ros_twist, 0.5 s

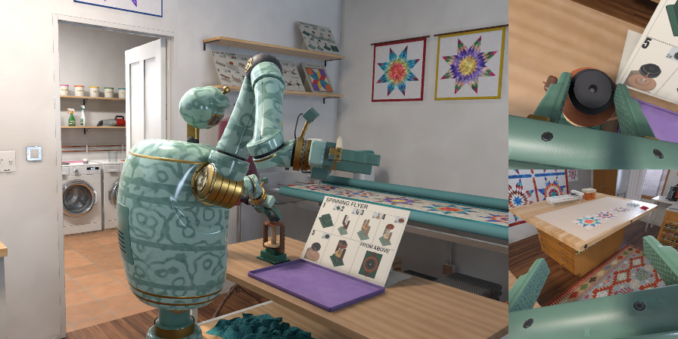R 237 -612 1327, 82 -56 -12, -52 -82 25, 110. L 520 338 1016, 68 28 -68, 38 -93 0, 51. Base. Camera -362 -1344 1411, 42 90 -11, 91 -42 2

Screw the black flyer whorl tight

right_twist: {linear: {x: 0.000, y: 0.000, z: 0.000}, angular: {x: 0.00, y: 0.00, z: 0.00}}
right_gripper: {position: 0.110}
left_twist: {linear: {x: -0.001, y: -0.001, z: -0.001}, angular: {x: 0.00, y: 0.01, z: 0.02}}
left_gripper: {position: 0.078}
cmd_vel: {linear: {x: 0.000, y: 0.000}, angular: {z: 0.000}}
